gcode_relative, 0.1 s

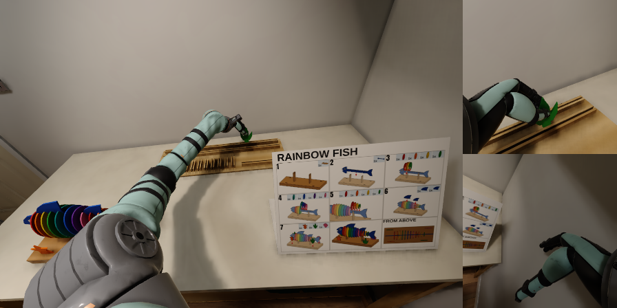R 523 -261 1178, 0 0 -100, 100 0 0, 81, tips 13 -11 103, 18 88 105, 3 89 106. L 640 535 880, 44 -40 -80, -70 -71 -3, 1, tips 13 -32 104, 18 -45 105, 3 -46 105. Base. Head 45 33. Camera 149 64 1334, 49 59 -64, 70 -71 -12

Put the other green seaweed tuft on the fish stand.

T2 G91 G1 X-7.6 Y1.7 Z19.1 A-0.6 B1.2 C-2.0 S0.0
